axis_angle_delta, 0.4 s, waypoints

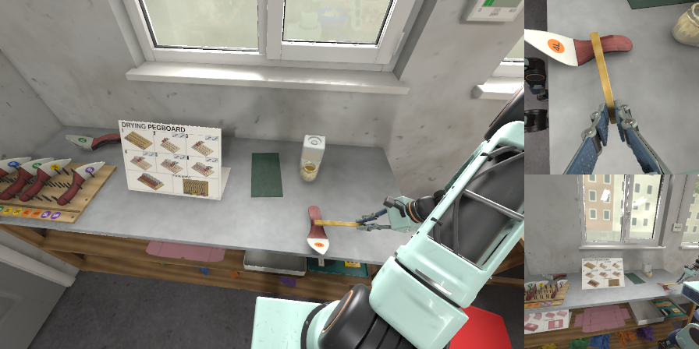R 412 -186 53, 20 47 -86, 97 3 25, 13. Base. Head 6 49. Camera -4 141 762, 66 7 -75, 10 -99 0

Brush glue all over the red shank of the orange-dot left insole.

position: 0.1 0.1 0.0; rotation: -0.22 -0.28 0.94 0.4; gripper: 0.9
base: 0.0 0.0 0.0
head: -0.2 -0.1
